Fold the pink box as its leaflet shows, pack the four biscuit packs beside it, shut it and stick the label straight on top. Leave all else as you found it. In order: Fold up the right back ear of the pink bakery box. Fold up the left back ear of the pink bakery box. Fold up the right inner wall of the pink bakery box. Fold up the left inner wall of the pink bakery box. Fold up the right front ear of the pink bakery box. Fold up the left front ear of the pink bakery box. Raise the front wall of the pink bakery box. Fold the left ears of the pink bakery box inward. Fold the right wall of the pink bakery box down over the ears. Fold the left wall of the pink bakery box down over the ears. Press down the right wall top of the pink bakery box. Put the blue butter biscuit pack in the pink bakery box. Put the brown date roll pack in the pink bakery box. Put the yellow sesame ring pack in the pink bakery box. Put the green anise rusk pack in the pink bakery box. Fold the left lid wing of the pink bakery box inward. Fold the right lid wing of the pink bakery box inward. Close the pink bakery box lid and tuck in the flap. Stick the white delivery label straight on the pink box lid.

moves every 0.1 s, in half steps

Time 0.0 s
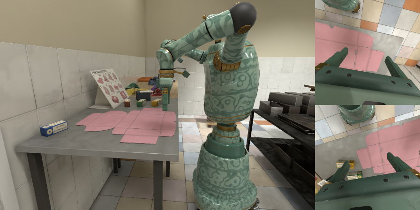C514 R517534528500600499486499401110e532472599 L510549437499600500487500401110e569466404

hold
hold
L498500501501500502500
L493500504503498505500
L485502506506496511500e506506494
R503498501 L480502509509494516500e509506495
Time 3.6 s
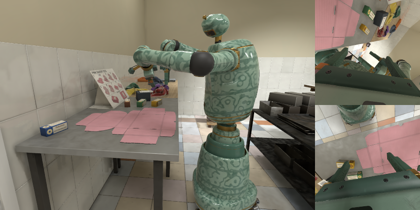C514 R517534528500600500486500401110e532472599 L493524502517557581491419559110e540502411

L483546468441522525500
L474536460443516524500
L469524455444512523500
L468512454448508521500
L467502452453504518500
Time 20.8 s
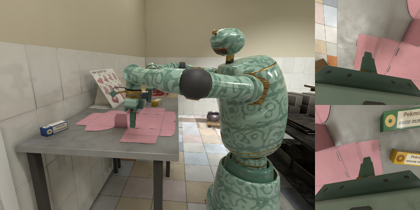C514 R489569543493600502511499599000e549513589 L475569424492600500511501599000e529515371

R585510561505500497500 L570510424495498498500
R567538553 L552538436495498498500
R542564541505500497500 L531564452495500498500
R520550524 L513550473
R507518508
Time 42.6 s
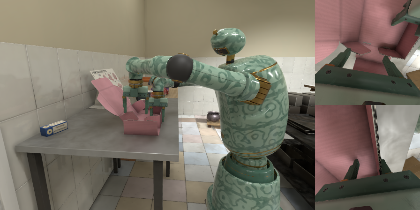C514 R500581477498598479599500489051e530535555 L474561455496600500599504490095e519506397

L547516495499500482500
L545524494499500485500
L543532495
L528536496498500496500
L508534498499500503500
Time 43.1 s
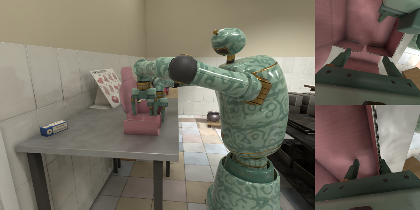C514 R500581477498598479599500489051e530535555 L485564454501600500600499491094e520507391

L497528499
L495524498498502496500
hold
hold
L497526499500500491493
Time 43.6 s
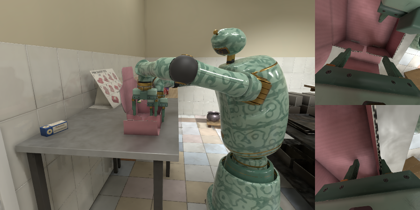C514 R500581477497598479599500489051e530535555 L485564454498600500600502490093e521507390

R500516504 L499528498498500488500
R506486524501500497500
R513450550 L495524498497500495500
R515426569502500499500
R510426578504498500500
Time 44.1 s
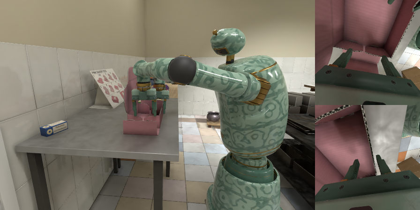C514 R503570488497598480599501489050e532530564 L485565454502600500599498490086e520507391

R503428578510494506500
R501432570515488510500
R502452558516478509500
R498476551517466507500
R495490555519452506500
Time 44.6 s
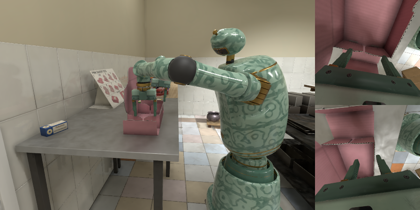C514 R503557505491599491599510511050e538516574 L485565454502600500599498490086e520507391

R496496564519442506500
R496498568519436506500
R496498568520434507500
R493496567522434506500
R491498568522434506500
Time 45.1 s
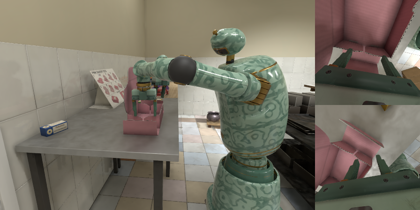C514 R502556523486599503575508566050e545509583 L485565454502600500599498490086e520507391

R485500574516434505500
R477502583514432501500
R463506595510432497500
R454516600505436493500
R451536590503448489500
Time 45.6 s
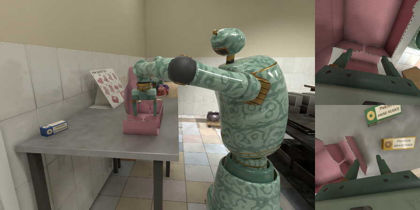C514 R494558547485599503524501597050e556508593 L485565454502600500599498490086e520507391

R453558569504462486500
R463582529504478486500
R477592494503492489500
R489564483504500495500
hold
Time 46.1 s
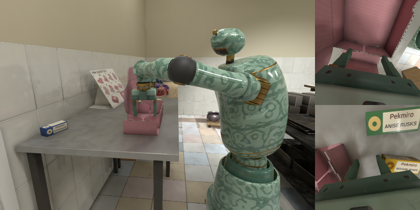C514 R488576552494600504510496599050e550515591 L485565454502600500599498490086e520507391

hold
R497502499
R496504497500500500496
R493516495
R491526491
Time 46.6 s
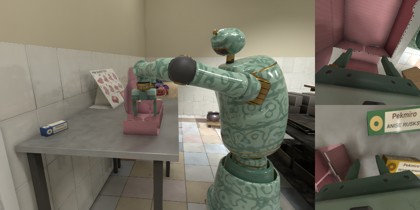C514 R487578551494600504510496599046e550516590 L485565454502600500599498490086e520507391

R492528489
R495522487
R498516488
R498512488
R495508487
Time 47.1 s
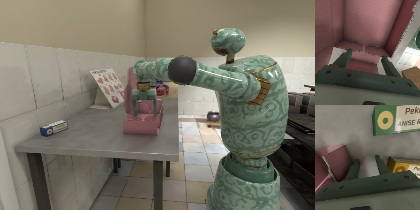C514 R487581548493600504511496599045e548519589 L485565454502600500599498490086e520507391

R495506482
R496504484 L497524499
R496500488497500499500
R496492493491500500500
R497480495483500502500
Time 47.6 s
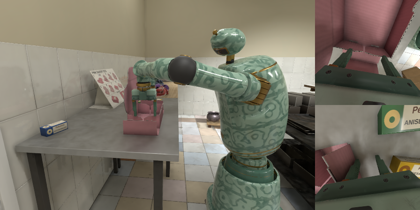C514 R486580545493600500510501599046e547519588 L485565454502600500599498490086e520507391

R496470488475498504500
R494464480467498506500
R493464474463498511500
R492470468459496513500
R493480465456494515500
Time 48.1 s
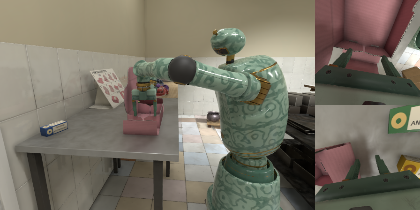C514 R485571540485594468506533594046e554522595 L485565454502600500599498490086e520507391

R493488465453494514500
R492492468453492514500
R491490471455492513500
R491488471457492514500
R492486468459492513500
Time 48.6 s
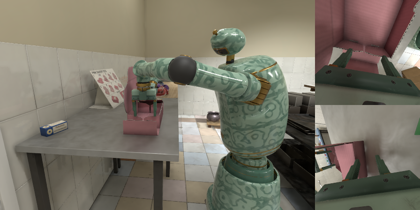C514 R484568532478571433493567574046e560533600 L485565453502600500600498490086e520507391

R505482468462492514500
R516476466471492513500
R513478466496498514500
R501484461523506513500
R496492450544514515500e472446486
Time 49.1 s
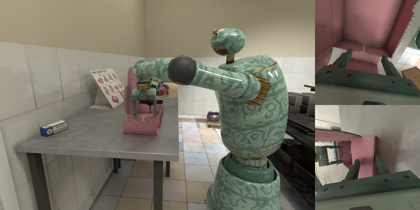C514 R486563524472563427484571568046e563536601 L485565454502600500600498490086e520507391

R492498447556520515500
R491510455560524515500
R490522465561528512500
R490534481562530505500
R490542494558530498500
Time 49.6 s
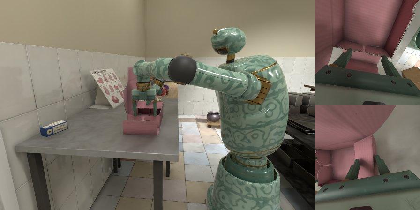C514 R484567513452586482500520598047e548520588 L485565454502600500600498490086e520507391

R491546505546524498500
R493546513534518500500
R495548525524514498500
R498552538519512497500
R498552538
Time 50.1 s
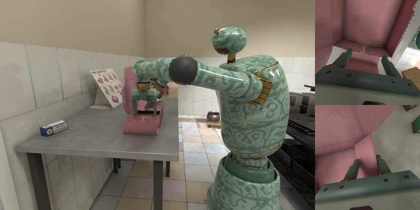C514 R484569512447585504510502599050e540514577 L485565453502600501600498490087e520507391

R497552536
R493506504499500498506 L494504506499500498500 B500500500
hold
R494504501
hold
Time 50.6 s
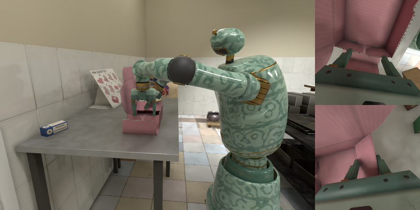C514 R483570513447585501510505599049e541514579 L484565454502600501600499490087e520507391

hold
R500504504506500499500
L502508499
L504514503
R502510504507500496500 L505518504
R505520509506498490500
R506522511507498487500
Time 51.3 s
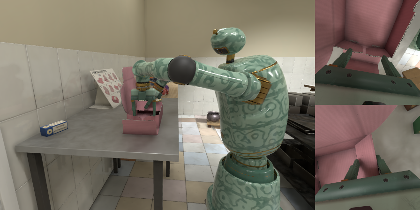C514 R483570513449586501509504600049e541514578 L484565454501600501600499490087e520507392

hold
R503522510
hold
hold
R503508505496496493500
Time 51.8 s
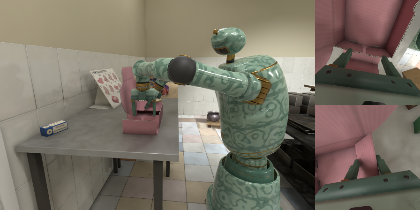C514 R483570513450587501509504600049e540514578 L484565454501600501600499490087e520507392

R503496501487490493500
R503494501489492497500
hold
R500498500
hold
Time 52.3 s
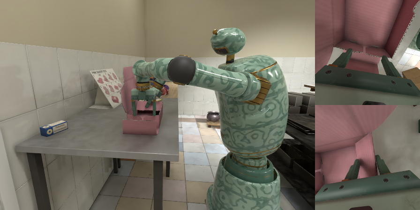C514 R484569513452588493504510599047e543516582 L484565455502600501600498490087e520507392

L504518500499500498506
L504516498
L504514498
hold
hold
hold
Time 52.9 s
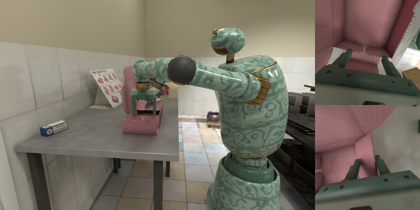C514 R484569513453588493504510599047e543516582 L485564455502600501600498490092e520507391

hold
hold
hold
R498508501507502501500
R497516504512506501500
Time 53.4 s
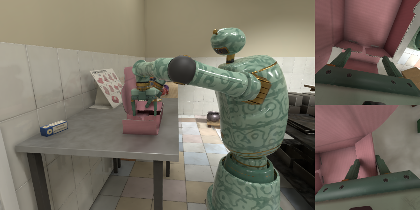C514 R484569513452588496505508600047e542516581 L485564455502600501600498490093e520507392

R498520505513508500500
R499526510515506499500
R500526509
hold
hold
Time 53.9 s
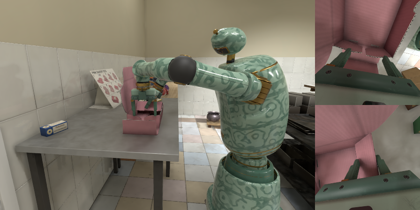C514 R483569513450587501508503600048e541514578 L485564454502600501600498490093e520507392

R501510506496498493500
R502498504486492494500
R502492504480488497500
R503490501478486501500
R502488499476486502500
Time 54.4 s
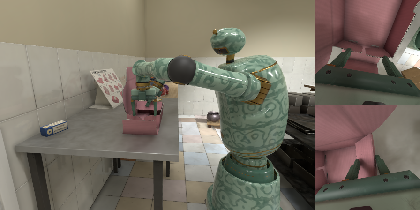C514 R484568514453586483499519598047e545518585 L485564454503600501600498490093e520507392

R503488501474486503497
R503490501474486503496
R502490499476488502500
R501494497485492501503
hold
